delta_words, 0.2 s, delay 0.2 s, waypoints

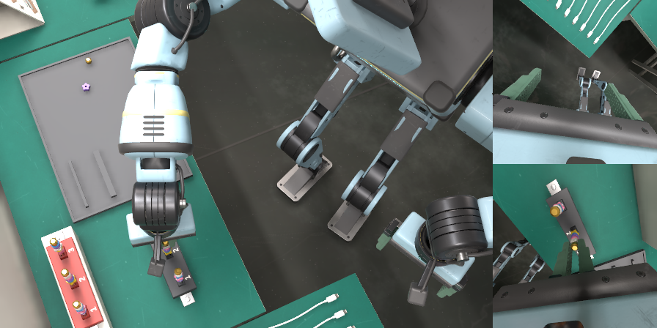R -100 1200 350, 0 100 0, -98 -1 -21, 12. L 314 1044 268, 0 100 0, -77 0 64, 110. Base. Camera 2099, 4 92 39, 100 -4 0

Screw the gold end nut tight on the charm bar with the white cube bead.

R right 0 tipaway 0 open 3 L right 0 B500500500
